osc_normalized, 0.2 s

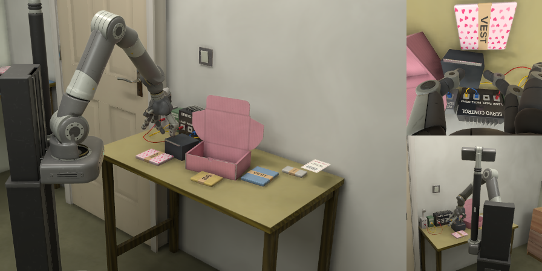R 419 398 121, 22 15 -96, -69 72 -4, 39, tips 0 -32 176, 30 121 160, 0 30 178, -30 122 159. Camera 407 -1860 987, 7 93 -37, 100 -7 2

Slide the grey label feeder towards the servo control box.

[0.012, -0.192, -0.171, 0.060, -0.015, -0.054, 0.48, 0.000, 0.000, 0.000, 0.000, 0.006, -0.004, 0.000, 0.000, 0.000, 0.000, 0.007, -0.008]
